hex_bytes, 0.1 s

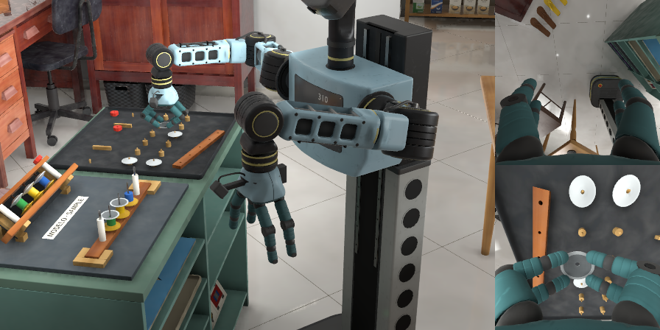R -265 860 2068, 0 100 1, -98 0 21, 20, tips 19 -18 109, 19 18 109, -19 18 109, -19 -18 109. L 7 671 1120, 0 100 0, -51 0 86, 112, tips 19 66 131, 19 -66 131, -19 -66 131, -19 66 131. Base. Camera 947, -1 43 90, 100 2 0

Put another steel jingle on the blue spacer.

95F7F07D7800800800F4E800800800800800800800800800800800800800800800800800800000800800800800800800800800800800800800800800800
